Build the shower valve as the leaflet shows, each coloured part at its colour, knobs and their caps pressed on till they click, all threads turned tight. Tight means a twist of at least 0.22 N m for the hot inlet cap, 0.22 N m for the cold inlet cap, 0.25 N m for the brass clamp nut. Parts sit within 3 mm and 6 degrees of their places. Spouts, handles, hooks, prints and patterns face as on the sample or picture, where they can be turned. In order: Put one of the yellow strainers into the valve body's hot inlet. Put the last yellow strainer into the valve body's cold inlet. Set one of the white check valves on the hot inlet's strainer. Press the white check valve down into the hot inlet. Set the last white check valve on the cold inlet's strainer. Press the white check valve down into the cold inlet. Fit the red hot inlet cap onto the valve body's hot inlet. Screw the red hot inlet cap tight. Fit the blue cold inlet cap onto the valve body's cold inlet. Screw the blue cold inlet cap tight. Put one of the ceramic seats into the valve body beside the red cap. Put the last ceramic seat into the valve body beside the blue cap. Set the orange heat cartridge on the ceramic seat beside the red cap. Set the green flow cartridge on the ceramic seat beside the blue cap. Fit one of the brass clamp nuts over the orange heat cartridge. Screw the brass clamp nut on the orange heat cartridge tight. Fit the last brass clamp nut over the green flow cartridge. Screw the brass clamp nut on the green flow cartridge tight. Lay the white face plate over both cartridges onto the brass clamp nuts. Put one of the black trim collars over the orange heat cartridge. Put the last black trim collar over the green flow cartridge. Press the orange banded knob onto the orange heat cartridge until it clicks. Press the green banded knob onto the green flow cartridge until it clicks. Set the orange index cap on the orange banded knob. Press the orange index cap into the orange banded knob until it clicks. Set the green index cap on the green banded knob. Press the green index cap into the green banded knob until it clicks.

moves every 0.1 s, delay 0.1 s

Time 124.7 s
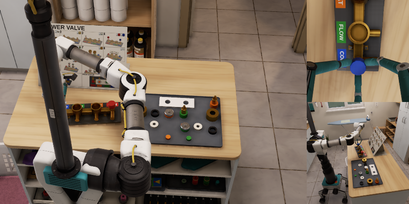C548 R401864568500600500449500414028t500480699i517511699m483511699e483799533

R500499499500579500500t500513496i482489493m518488493
R500499499500579500500m517488493
R500499499500579500500
R499499499500565500500t500514496i481489493m518488493
R500499499500541500500
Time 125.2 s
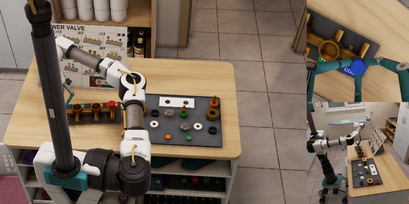C548 R401864569500600500400500509027t500480699i518511699m483510699e483799533

hold
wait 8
Rt500507498i490494497m509494497
Rt500499500i500500501m500500501
Ri501500500m499500500
Rt500499500i501501500m499501500
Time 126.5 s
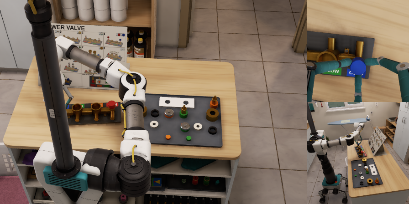C548 R401864569500600500406500533031t500478699i519512700m482511700e483800533

R500499499t500498500i501501499m499501499
Rt500497500i502501500m498501500
Rt500496500i504502500m496502500
Rt500497500i503501500m496502500
Rt500498500
Rm498500500
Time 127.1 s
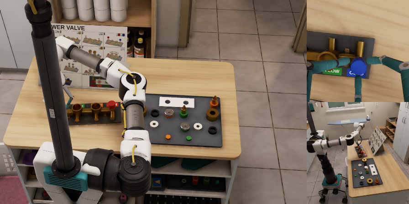C548 R401864568500600500406500533040t500474699i523514699m478514699e483799533

R499499499500488500500
R499499499500467500500e500504500
R499499499500447500500
R499499499500435500500
R499499499500431500500
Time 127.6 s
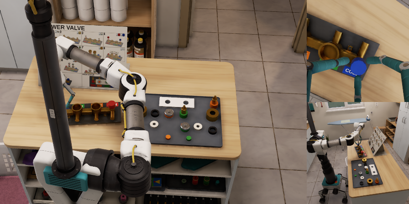C548 R401864569500600500400500496041t500473699i523514699m477513699e483800533

R499499498500430500500
R500500499500430500500
R500500499500430500500
R500499499501431500500
R499499499501431500500
